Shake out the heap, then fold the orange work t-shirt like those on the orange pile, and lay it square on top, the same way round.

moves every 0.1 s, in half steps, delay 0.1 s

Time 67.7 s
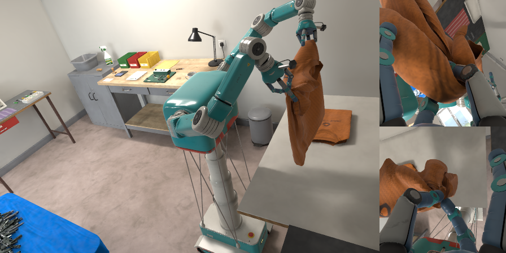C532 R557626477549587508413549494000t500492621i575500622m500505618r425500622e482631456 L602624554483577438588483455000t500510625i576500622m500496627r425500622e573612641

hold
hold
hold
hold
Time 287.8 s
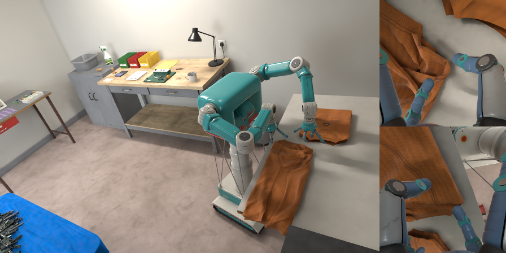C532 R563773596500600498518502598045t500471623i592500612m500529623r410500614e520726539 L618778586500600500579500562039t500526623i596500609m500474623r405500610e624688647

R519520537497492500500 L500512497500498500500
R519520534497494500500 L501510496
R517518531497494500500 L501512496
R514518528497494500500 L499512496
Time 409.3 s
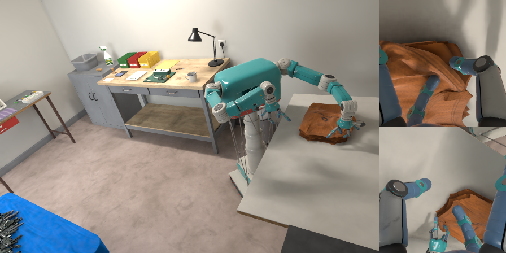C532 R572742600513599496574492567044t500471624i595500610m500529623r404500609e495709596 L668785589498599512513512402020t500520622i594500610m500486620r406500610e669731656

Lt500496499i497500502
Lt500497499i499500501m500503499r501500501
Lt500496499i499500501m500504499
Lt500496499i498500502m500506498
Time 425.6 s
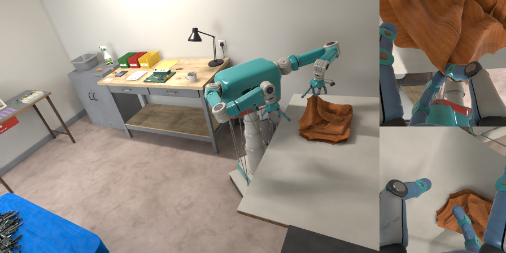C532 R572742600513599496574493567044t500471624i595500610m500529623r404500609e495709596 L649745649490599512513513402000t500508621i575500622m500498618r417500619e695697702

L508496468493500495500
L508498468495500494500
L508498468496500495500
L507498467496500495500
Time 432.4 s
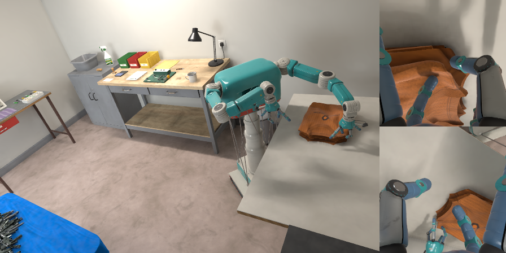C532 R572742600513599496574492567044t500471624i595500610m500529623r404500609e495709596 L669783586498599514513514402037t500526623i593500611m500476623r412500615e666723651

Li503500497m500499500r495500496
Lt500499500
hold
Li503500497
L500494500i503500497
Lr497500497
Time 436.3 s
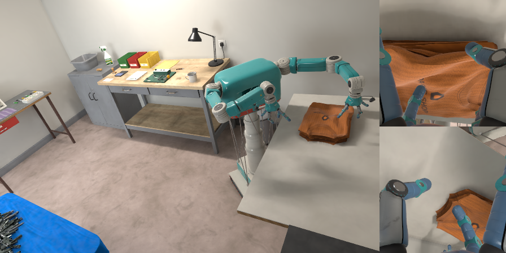C532 R572742600513599496574492567044t500471624i595500610m500529623r404500609e495709596 L690761609507599511521509403079t500546623i594500611m500454623r408500612e688709677

L543508545498494494500
L542508543496496495500
L525506529498498497500
hold
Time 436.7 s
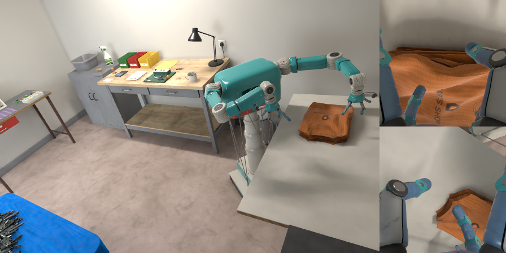C532 R572742600513599496574492567044t500471624i595500610m500529623r404500609e495709596 L699763618510599509525506403079t500546623i594500611m500454623r408500612e692708686

L498498501
hold
L500496503i502500498r497500497
Lt500504501i499500501m500496501r499500500
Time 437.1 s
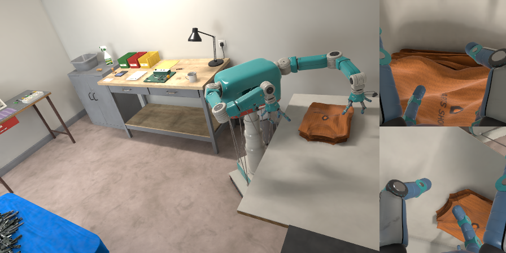C532 R572742600513599496574492567044t500471624i595500610m500529623r404500609e495709596 L699763618510599509525506403079t500546623i594500611m500454623r408500612e692708686

Lt500513502i492500506m500487502r507500505
Lt500518501i484500510m500479501r514500509
Lt500520499i482500510m500479499r517500509
Lt500513499i486500507m500486498
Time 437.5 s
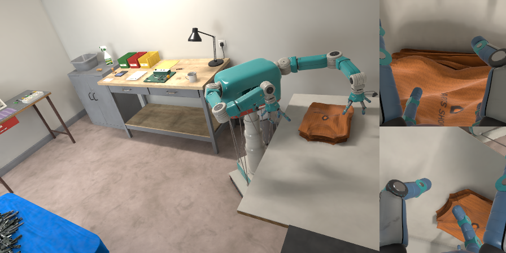C532 R572742600513599496574493567044t500471624i595500610m500529623r404500609e495709596 L699763618510599509525506403110t500561625i583500618m500438625r417500618e692708686

Lt500509498i493500503r507500503
hold
Lt500501500
L497498502t500495500i495500501m500503500r505500501
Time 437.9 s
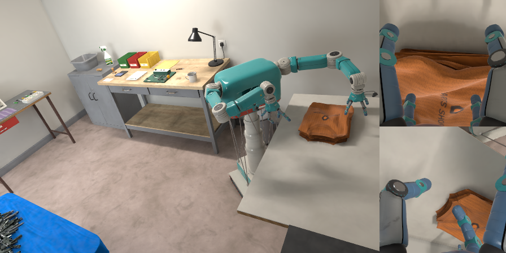C532 R572742600513599496574492567044t500471624i595500610m500529623r404500609e495709596 L699763618510599509525506403126t500573623i573500623m500428624r426500623e692708686

L485496507497500502500t500487500i487500500m500511500r513500500
L473496514495498504500m500511500r512500500
L468496518497498505500t500491499i490500499m500510499r510500499
L466496519495500507500t500494499i489500499m500510499r511500499
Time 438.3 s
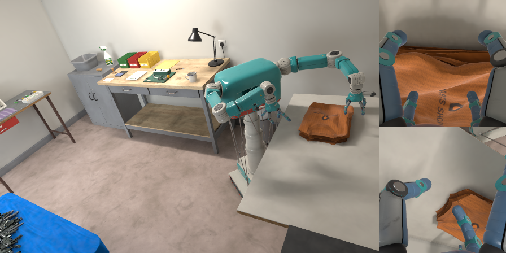C532 R572742600513599496574492567044t500471624i595500610m500529623r404500609e495709596 L695763620509599507526504403109t500561623i561500623m500439624r439500623e693708689

L468496515495500507500t500495500i488500500m500510500r511500500
L473496514495500507500t500495500i487500500m500511500r512500500
L476496511495500507500t500494500i487500500m500512500r513500500
L480496510497500505500t500493500i488500500m500511500r512500500
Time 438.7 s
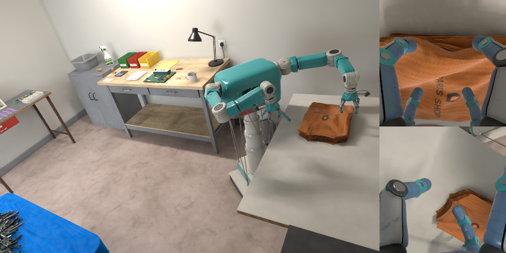C532 R572742600513599496574492567044t500471624i595500610m500529623r404500609e495709596 L689763623504600503525502403089t500554623i547500623m500451623r452500623e694707693

L483498508497500505500t500492500i489500500m500512500r511500500
L486498508494500505500t500491500i495500500m500505500r505500500
L489500506t500491500i496500500m500505500r505500500
L491502505t500492500i499500500m500501500r501500500
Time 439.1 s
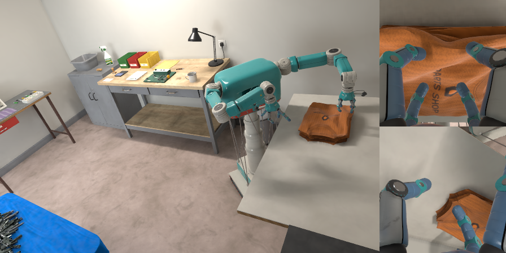C532 R572742600513599496574492567044t500471624i595500610m500529623r404500609e495709596 L685763624500600500525499403068t500544623i536500623m500462623r463500623e695707696

L490508503t500493499i486500497m500514497r514500497
L492512503t500497500i499500500m500503500r501500500
L495514504t500494499i493500498m500508498r507500498
L497514502t500498500i505500501m500496501r495500501
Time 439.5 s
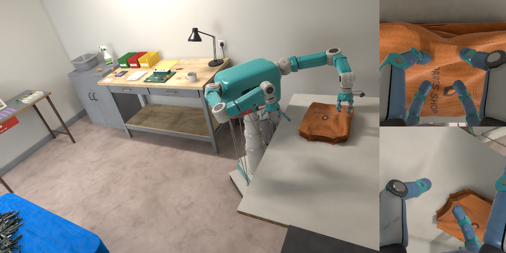C532 R572742600513599496574492567044t500471624i595500610m500529623r404500609e495709596 L684766624500600500525500403054t500536623i530500622m500469623r470500622e695708696

L498514501
L498514501t500501501
L501516502
L503518500
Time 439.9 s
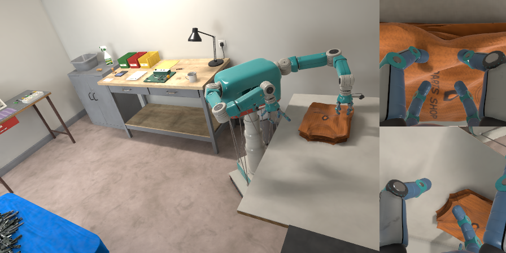C532 R572742600513599496574492567044t500471624i595500610m500529623r404500609e495709596 L683770624500600500525500403055t500535623i533500623m500466623r466500623e695709696

L504518499
L506520498
L506520498
L504518499
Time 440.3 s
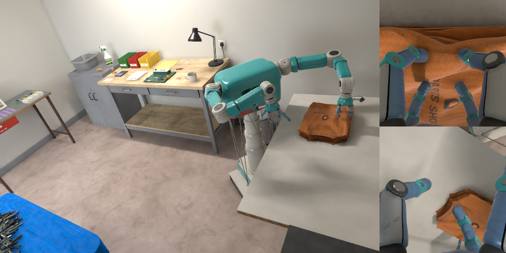C532 R572742600513599496574492567044t500471624i595500610m500529623r404500609e495709596 L685774624500600500525500403055t500535623i534500623m500466623r466500623e695712695

L503514500
L504510499
L504508499
L502504499
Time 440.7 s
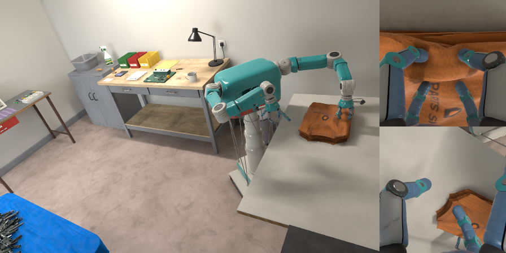C532 R572742600513599496574492567044t500471624i595500610m500529623r404500609e495709596 L686778623500600500525500403055t500535623i534500623m500466623r466500623e695713694

L498500501
hold
hold
hold
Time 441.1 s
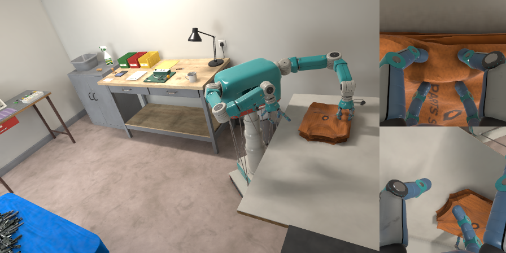C532 R572742600513599496574493567044t500471624i595500610m500529623r404500609e495709596 L686779623500600500525500403056t500535623i534500623m500466623r466500623e695713694

L503502500
L504506499
L503508500
L502506499
L502504499
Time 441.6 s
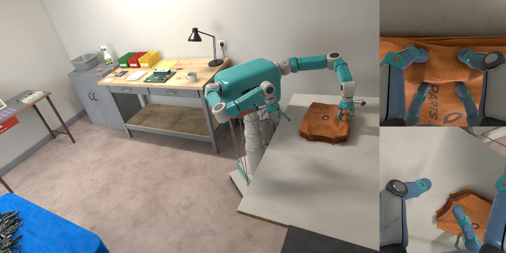C532 R572742600513599496574492567044t500471624i595500610m500529623r404500609e495709596 L686780623500600500525500403056t500535623i534500623m500466623r466500623e695714694

L501504502
L501502502
L501500502
hold
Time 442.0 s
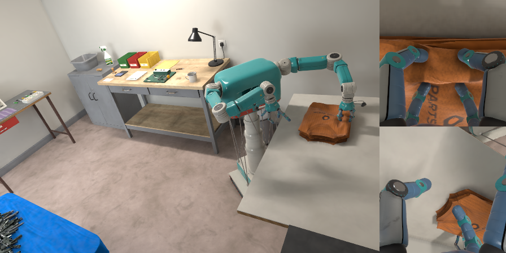C532 R572742600513599496574492567044t500471624i595500610m500529623r404500609e495709596 L687781623500600500525500403056t500535623i534500623m500466623r466500623e694715693

hold
L500498500
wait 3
Lr500500501
hold
hold
L500494503
L501492502
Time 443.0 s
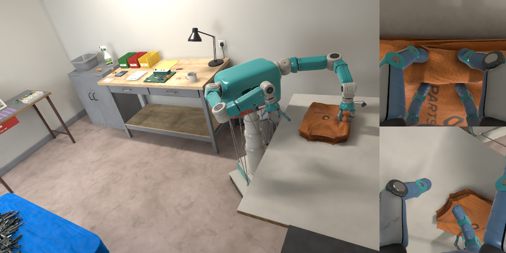C532 R572742600513599496574492567044t500471624i595500610m500529623r404500609e495709596 L687781622500600500525500403056t500535623i534500623m500466623r465500624e694715693

L500488500
L500486500r500500499
L501486502
L501484502
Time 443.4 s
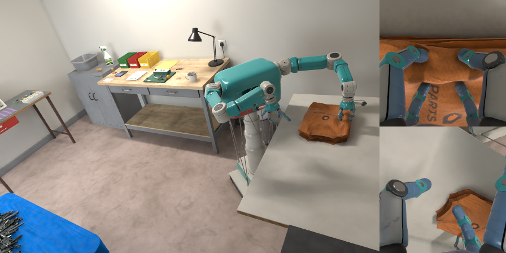C532 R572742600513599496574492567044t500471624i595500610m500529623r404500609e495709596 L687779622500600500525500403056t500535623i534500623m500466623r466500623e695714694

L498482501
L498480501
L501478502e500486500
L501476502e500484500
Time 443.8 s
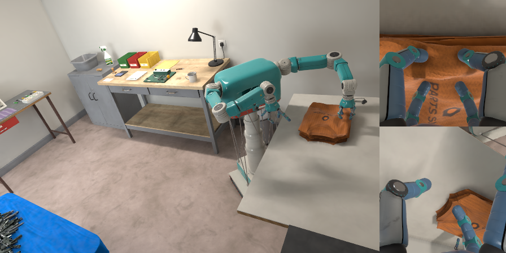C532 R572742600513599496574492567044t500471624i595500610m500529623r404500609e495709596 L687776622500600500525500403056t500535623i534500623m500466623r465500623e695713694

L500474500
L500474500
L501472502
L500472503
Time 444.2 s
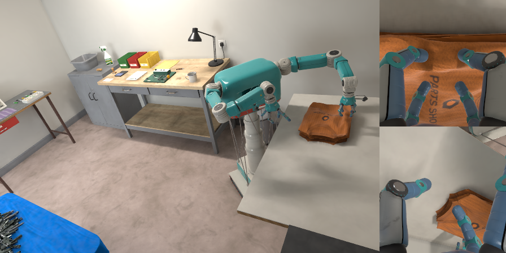C532 R572742600513599496574492567044t500471624i595500610m500529623r404500609e495709596 L687770622500600500525500403056t500535623i534500623m500466623r465500623e695709694

L498470501
L498470501
L500468503
L501470502
